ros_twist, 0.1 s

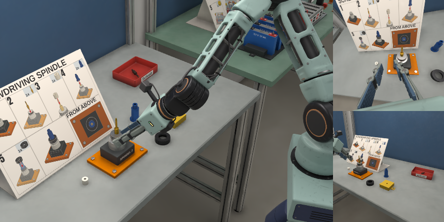R 576 25 151, 68 -10 -73, -16 -99 -1, 40. Camera 259 983 977, 16 -79 -59, -97 -22 3

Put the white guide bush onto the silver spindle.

twist: {linear: {x: 0.081, y: 0.130, z: -0.136}, angular: {x: -0.01, y: -0.04, z: 0.19}}
gripper: {position: 0.040}
